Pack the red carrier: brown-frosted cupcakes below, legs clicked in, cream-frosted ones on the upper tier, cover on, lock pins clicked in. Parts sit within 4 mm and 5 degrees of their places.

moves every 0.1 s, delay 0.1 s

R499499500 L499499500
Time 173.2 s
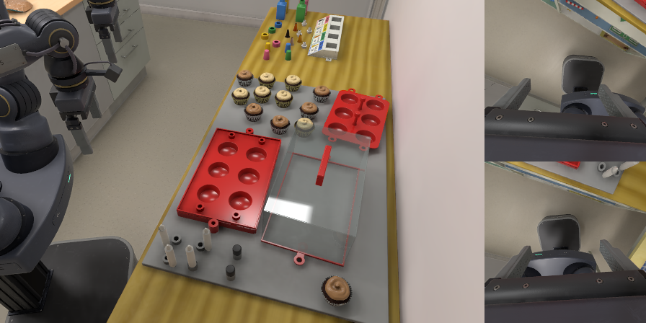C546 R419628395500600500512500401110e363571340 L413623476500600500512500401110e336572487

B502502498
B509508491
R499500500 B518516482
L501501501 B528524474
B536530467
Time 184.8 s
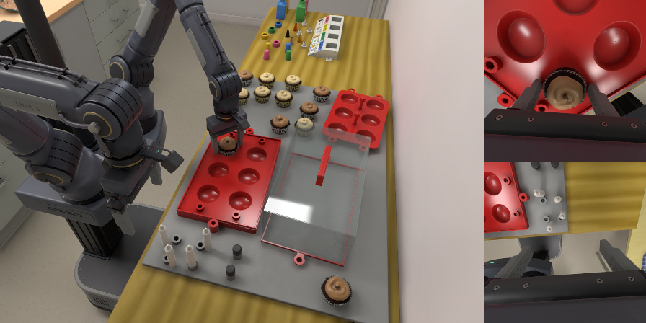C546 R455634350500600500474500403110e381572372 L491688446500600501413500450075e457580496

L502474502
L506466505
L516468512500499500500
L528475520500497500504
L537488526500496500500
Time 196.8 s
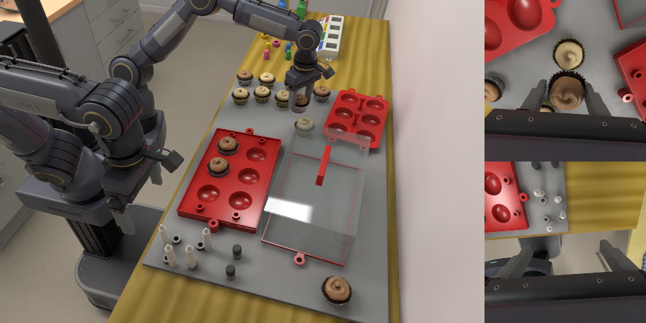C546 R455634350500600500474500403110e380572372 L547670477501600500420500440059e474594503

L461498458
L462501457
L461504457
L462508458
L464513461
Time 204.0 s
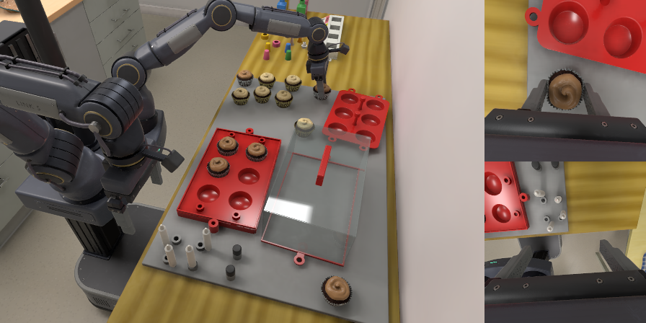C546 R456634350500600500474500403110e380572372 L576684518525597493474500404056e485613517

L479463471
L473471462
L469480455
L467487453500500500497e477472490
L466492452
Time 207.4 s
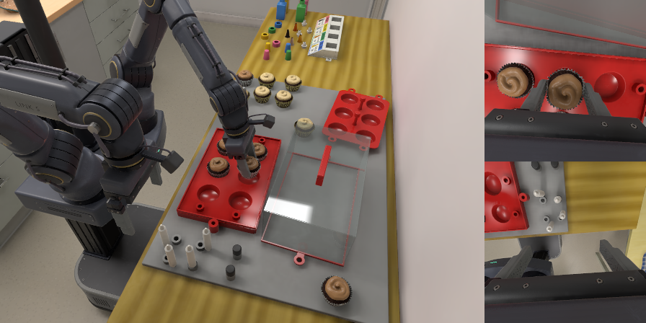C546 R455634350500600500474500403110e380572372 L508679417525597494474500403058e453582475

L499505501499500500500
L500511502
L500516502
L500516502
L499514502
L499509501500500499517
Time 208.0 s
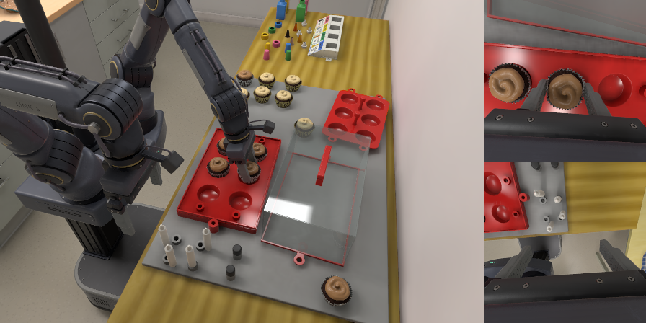C546 R455634349500600500474500403110e380572372 L508685417525597493474500403058e455583473

hold
hold
hold
hold
hold
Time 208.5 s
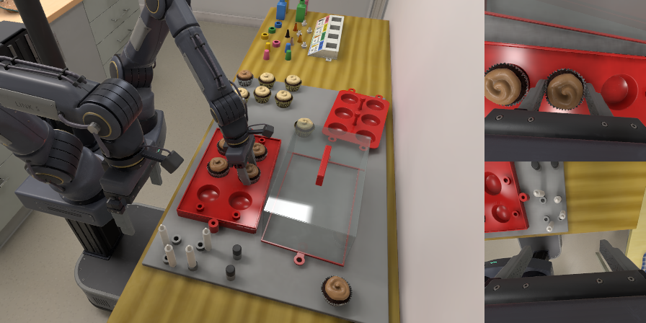C546 R455634350500600500474500403110e380572372 L508688418526596493474500403070e455584472

hold
hold
L499493501
L499485502
L499474506
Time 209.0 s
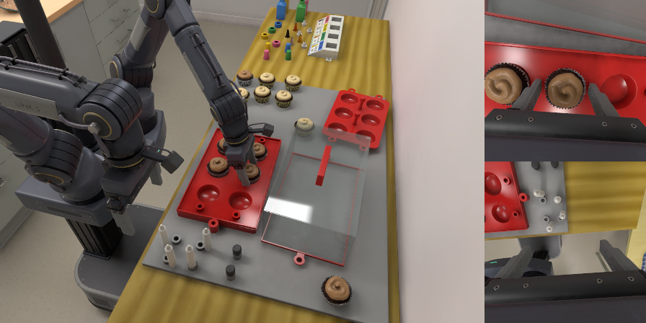C546 R456634349500600500474500403110e380572372 L508686418525596493474500403075e455584472

L499466512500501501504
L499466526
L499472540500501502500
L499482551501501503500
L498490554501502504500
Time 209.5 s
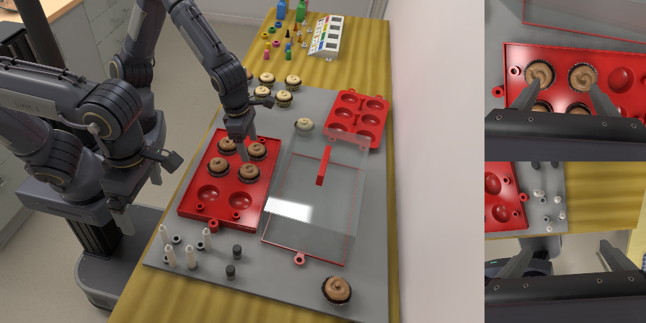C546 R455634350500600500474500403110e380572372 L508671430523597493473499404079e450577485

L498496555501502504500
L498499555501502503500
L498502555501501503500
L498504556502501503500
L498504556502502504500
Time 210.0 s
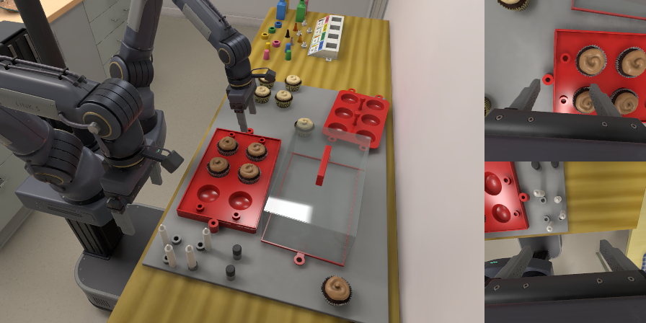C546 R455634350500600500474500403110e381572372 L507670459517598494470499405079e445574504

L497504555501502504500
L498505556501502503500
L498505555502502503500
L498504555502501503500
L498504556501501503500
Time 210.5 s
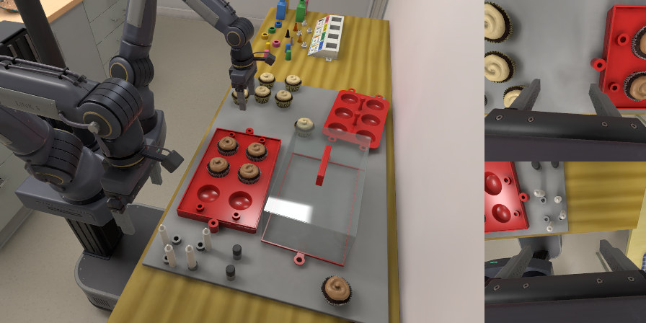C546 R455634350500600500474500403110e381572372 L507673488511599496466500406079e439574516

L497505555501502503500
L498505556502502504500
L498504554502502503500
L498504554502502503500
L497504555502501503500
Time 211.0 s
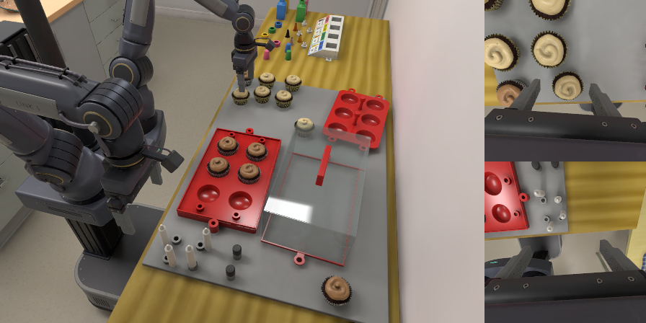C546 R456634350500600500474500403110e381572372 L506676517505600497463499407079e437575521

L498505553502501503500
L498504548501501502500
L498503540501501502500
L498502528501501501500
L499501516
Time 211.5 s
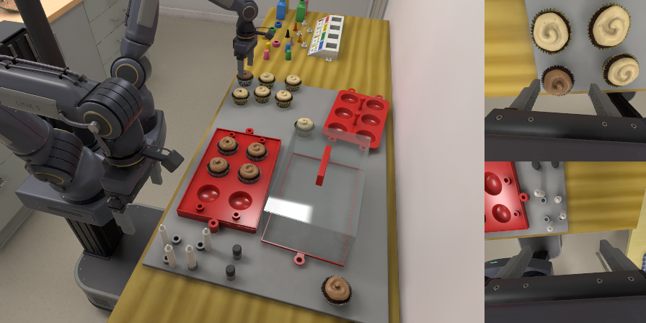C546 R456634350500600500474500403110e381572372 L505678542500600499461499408079e441577525

L499500507
hold
L499499500
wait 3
L499500499
hold
L499499499
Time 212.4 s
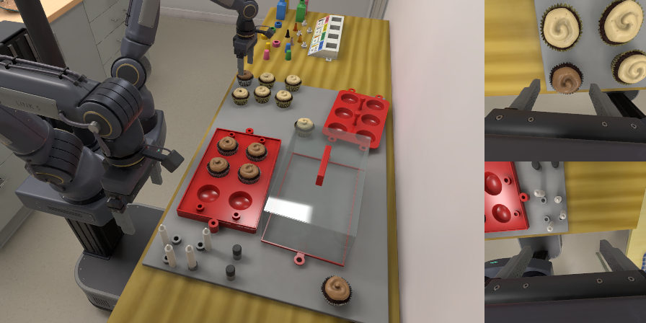C546 R456634350500600500474500403110e381572372 L505678544500600500461500408079e442578525

L499499499
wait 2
L498506500
L498513500
L498520500
L498523500
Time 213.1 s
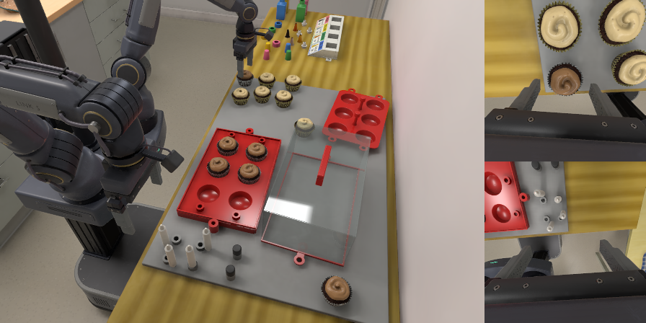C546 R455634350500600500474500403110e381572372 L505681544500600500461500408079e443578525

L498519500
L499511500
L499505500
hold
hold
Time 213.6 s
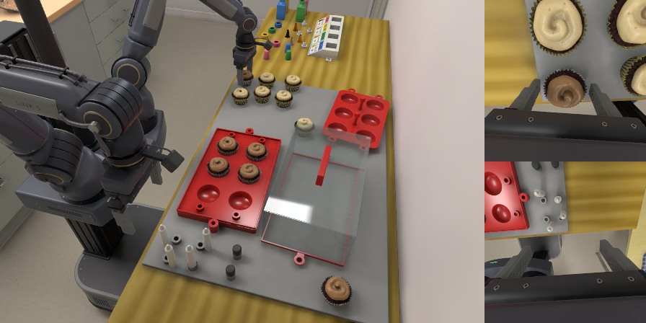C546 R456634350500600500474500403110e381572372 L505689544500600500461500408079e447580526

L499499500500500500479
hold
hold
hold
L499498500
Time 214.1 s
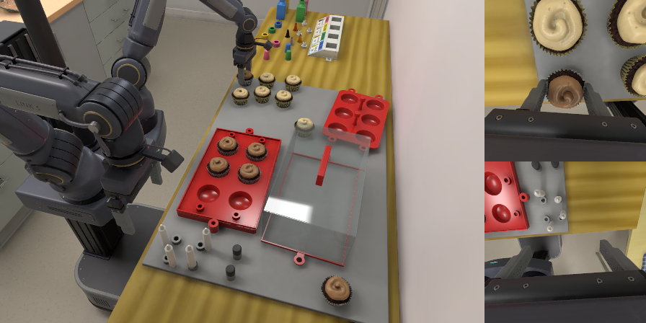C546 R456634350500600500474500403110e381572372 L505689544500600500461500408059e447580526

L499493500
L499485499
L499471496
L498460490500501500500
L495459477500503500500
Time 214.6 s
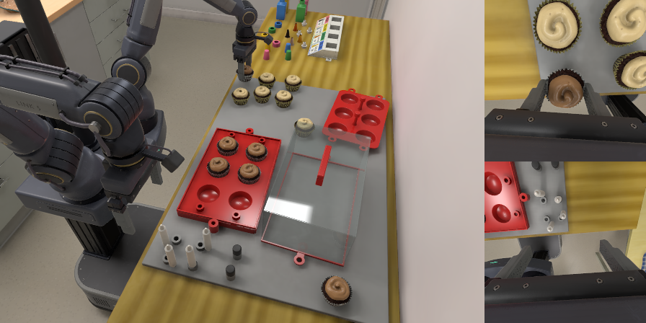C546 R456634350500600500474500403110e381572372 L505681543500600500461500408059e444578525

L492466464500505500500
L491479454500506500500
L490489448500507500500
L489497445500507500500
L489499446500507500500
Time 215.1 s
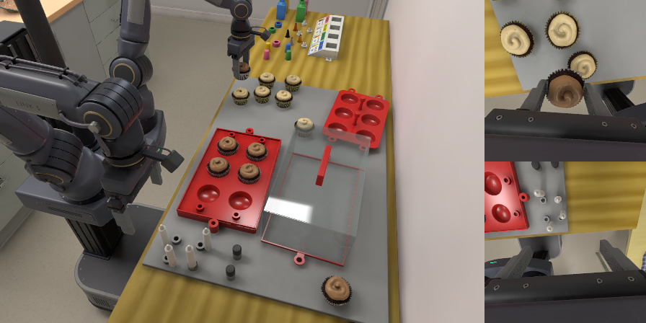C546 R456634350500600500474500403110e381572372 L501669521500600500452500412059e432574524

L490499446499507500500
L490499447499507500500
L489499446500508500500
L489499445500508501500
L489499446499507501500
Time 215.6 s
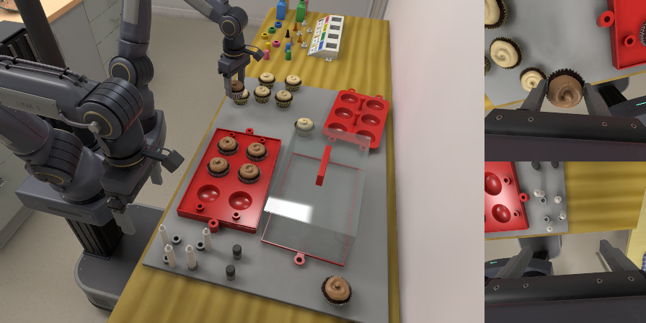C546 R456634350500600500474500403110e381572372 L495669492500600501440501420059e432573521

L489500447499507500500
L489500447499507500500
L489499445500507500500
L490499446500507500500
L490499445499508500500
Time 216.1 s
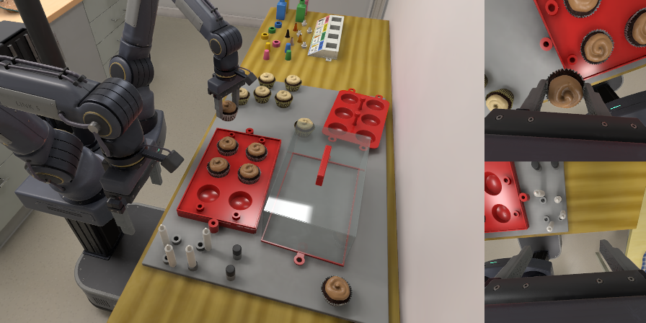C546 R456634350500600500474500403110e381572372 L490669463500600501431500428059e440573513

L490499447499507500500
L489499446499507500500
L489499445500508500500
L490499447500508500500
L489499447499507500500
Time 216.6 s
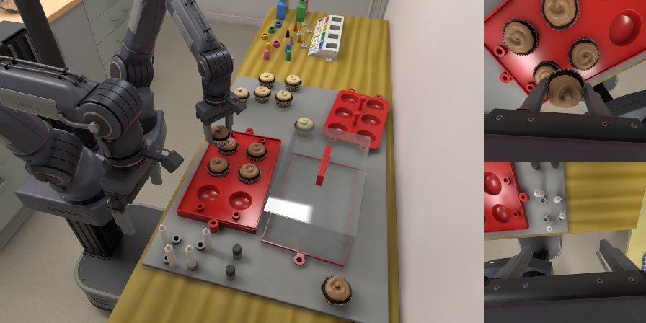C546 R455634350500600500474500403110e381572372 L485668434499600501421500438059e449576497

L489500447499507499500
L490504448499507499500
L490509449499507500500
L492518460499505500500
L494524473500503500500
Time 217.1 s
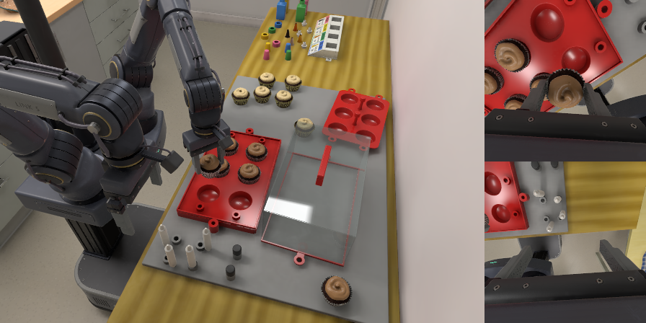C546 R455634349500600500474500403110e380572372 L480671407500600500414500449059e454582477

L497522487
L499514496
L500506501
hold
hold
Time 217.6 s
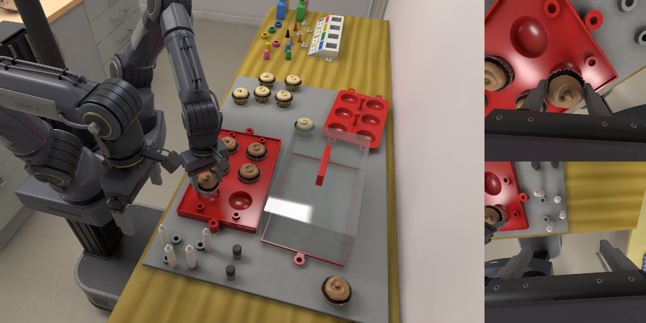C546 R455634350500600500474500403110e380572372 L479680401500600501413500450059e457587468

L499499501
hold
hold
L499499502
L499499503
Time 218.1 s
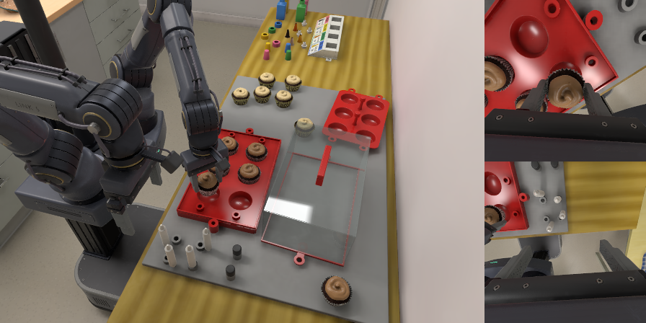C546 R455634349500600500474500403110e380572372 L479680401500600500413500450059e457587468

hold
hold
hold
L499505499499500499500
L499511498
L499516499
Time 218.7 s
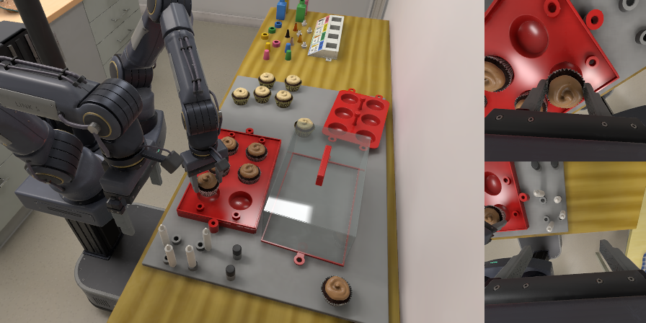C546 R455634349500600500474500403110e380572372 L479681401500600500413500450059e457586468

L500517500
L500514501
L500509501500500500516
L499504502
hold
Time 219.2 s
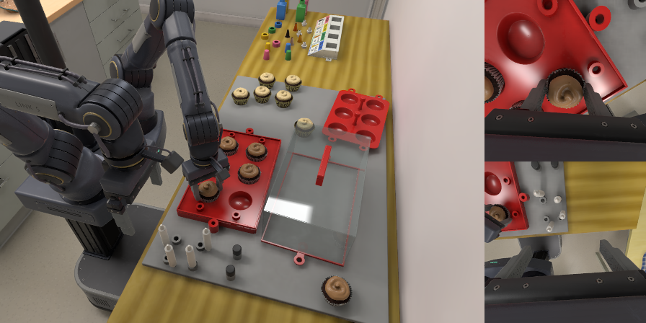C546 R455634349500600500474500403110e380572372 L479688401500600500413500450059e458589465

hold
hold
hold
hold
hold
R505502500500500499500 L499493501
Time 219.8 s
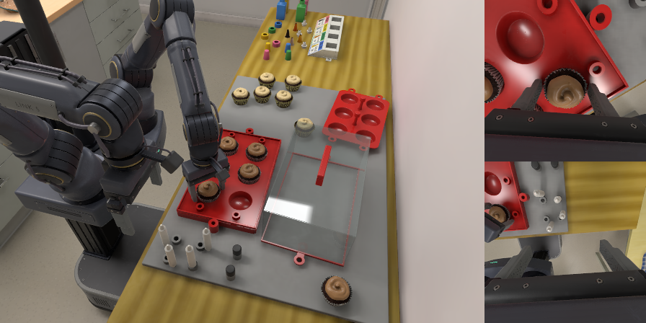C546 R455634349500600500474500403110e380572372 L479688401500600500413500450075e458589465

R513506499499500498500 L500484502
R527511496499500497500 L501472507
R539515494499500495469 L502463515500498500500
R547519492498501492500 L504462528500495500500
R549520492497501491500 L506469540500493500500
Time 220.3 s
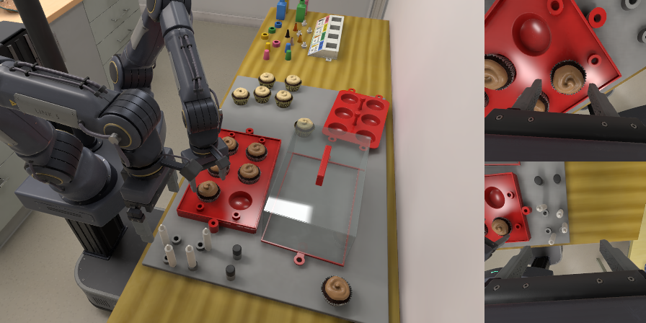C546 R466639347504600499475500403110e389572371 L480678404501600500414500449075e456585471

R553521492497500490500 L508473549500491500500
R553521492497500489500 L508478551500489500500
R553521491497500489500 L508481552500488501500
R553521491497500489500 L508481552500488501500
R552520491497500489500 L509481551501489500500
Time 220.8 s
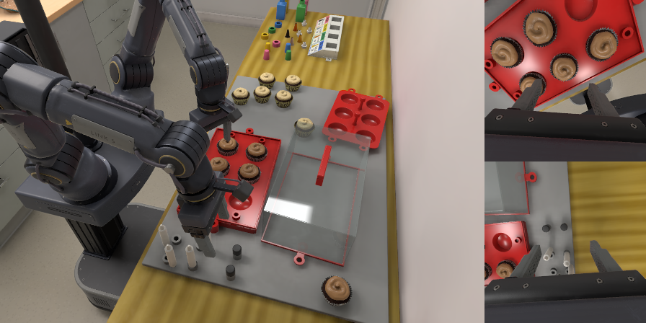C546 R494651343520598495474500403079e409576369 L484664427500600499424500435075e449576492

R552520491497500489500 L508481551501489500500
R552520491497500489500 L508481551500489500500
R553521491497500489500 L508481552500489500500
R554520491497500489500 L508481552501489500500
R553520490497500489500 L508481552501488500500
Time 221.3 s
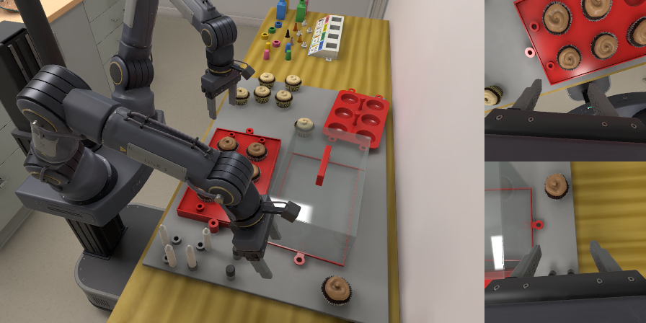C546 R521662338537592490474500403079e427586367 L489655454500600499439499421075e438572510

R552520490497500489500 L509481552500488500500
R551519491497501490500 L509480552500489500500
R545516492497501492500 L508481551501489500500
R538514494498500493500 L508481551501489500500
R526510495 L508481550500489501500
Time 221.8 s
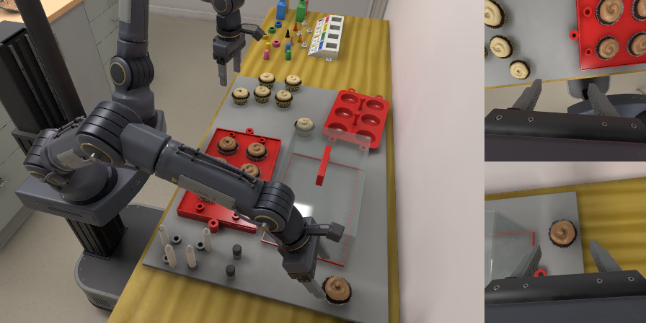C546 R548673333552584486473500404079e446603365 L494645481500600499457500410075e427572521

R516506496499500497500 L508481550500489500500
R507501499 L507484544501492500500
L505486537501494500500
L504490526500496500500
L502494516
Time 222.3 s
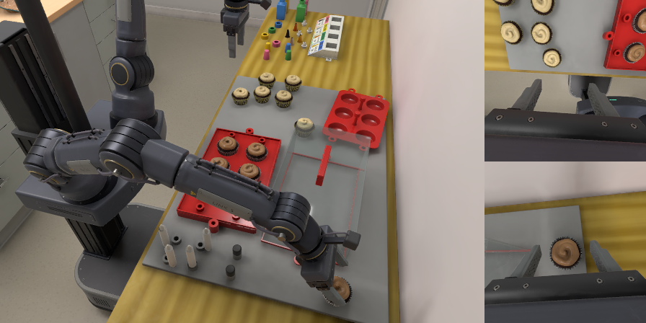C546 R556676331555582485473500404079e451611365 L498636505500600499472499404075e422572525

L500497507501499500500
hold
hold
hold
hold
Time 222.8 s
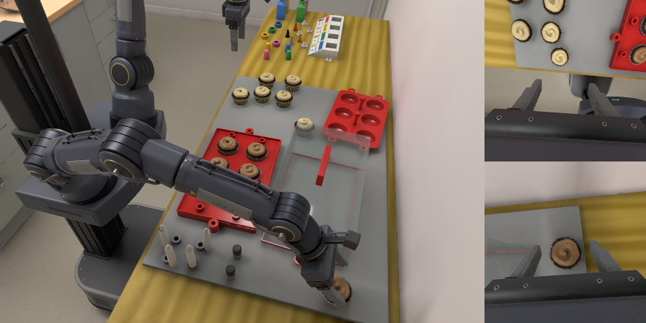C546 R556676331555582485473500404079e451610365 L499635510500600500474500403075e422572525

hold
R499498500 L499500499
L499500498
hold
R499499500
hold
R499500500
R499506500
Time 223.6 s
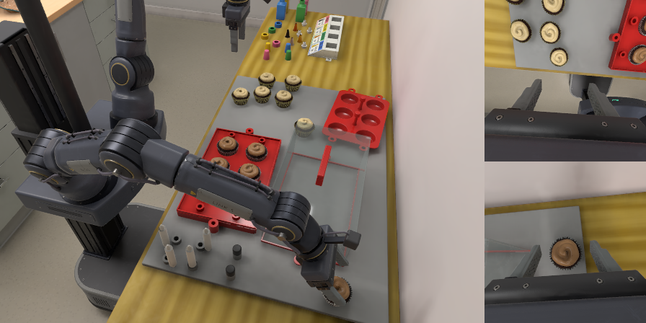C546 R556676331555582485473500404079e451610365 L499635509500600500474500403075e422572525

R499514501
R499522501
R499525501
R499520500
R499512500
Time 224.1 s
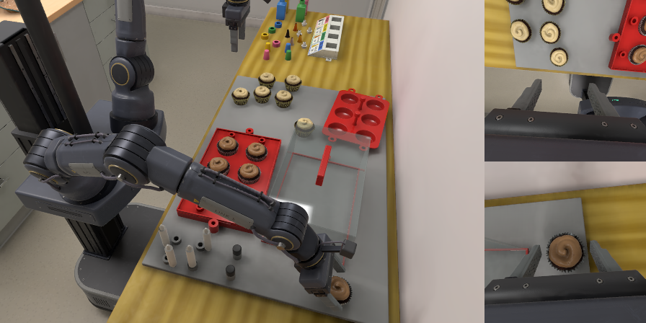C546 R556685331555582485473500404079e452613364 L499635509500600500474500403075e422572525

R498506500
hold
hold
R499498500500500500480
hold
hold
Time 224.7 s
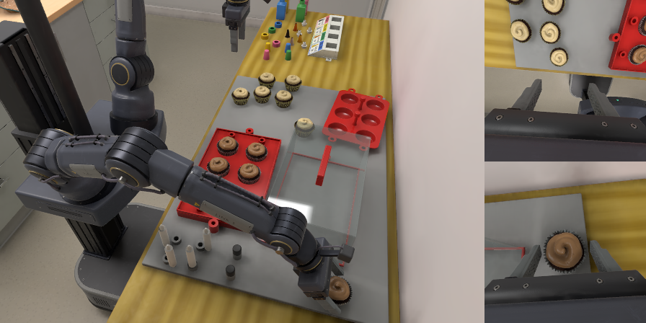C546 R556688331555582485473500404079e453615364 L499635509500600500474500403075e422572525

hold
hold
hold
R499499501500500500497
hold
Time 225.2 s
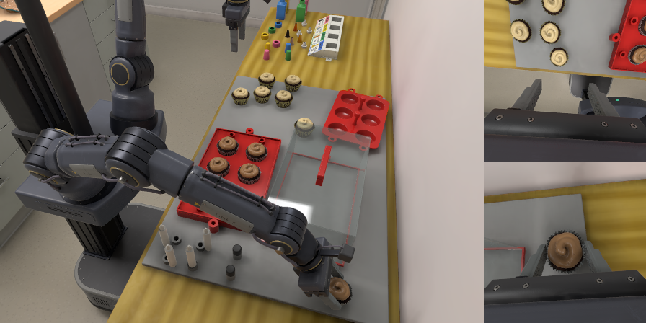C546 R556688331555582485473500404060e453615364 L499635509500600500474500403075e422572525

hold
R499494500
R496489500
R486487502500498500500
R474489504500496500503
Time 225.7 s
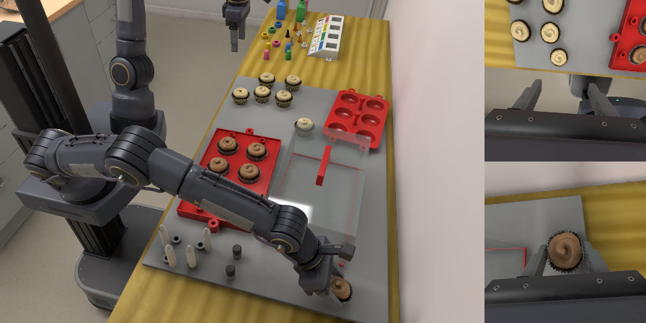C546 R556686331555582485473500404057e452613364 L499635509500600500474500403075e422572525

R462488505500494499500
R453487507500491500500
R448487509500489500500
R447488510500488500497
R447488513500487500500
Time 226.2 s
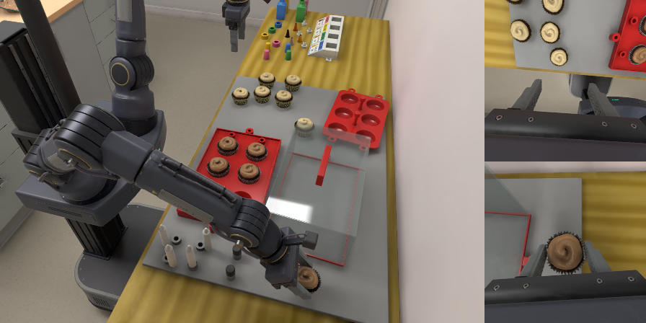C546 R536680334557582492486500401060e435597359 L499635509500600500474500403075e422572525

R449487517500487501508
R453486525501487501490
R458486532501487500500
R467487540500487500500
R474486547500486501504
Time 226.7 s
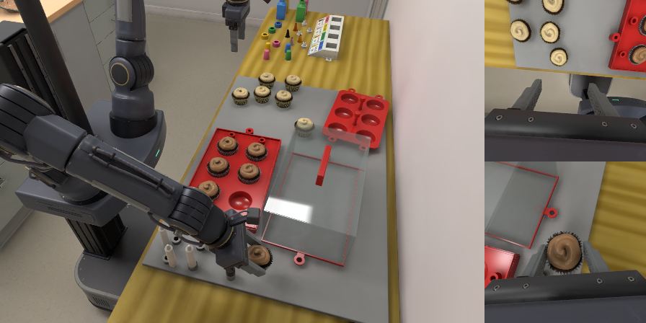C546 R511673345558582505509500400055e411585355 L499635509500600500474500403075e422572525

R483486553501486501500
R490487555501487500500
R495491555500487500500
R497494557500487500500
R498502555500487500500
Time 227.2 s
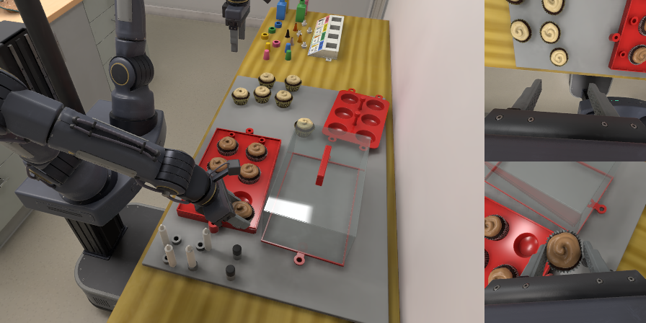C546 R503667372555582518532500405059e403579361 L499635509500600500474500403075e422572525

R498510549501489500500
R498520536501492500500
R499525523500495500500
R499522511
R499515504
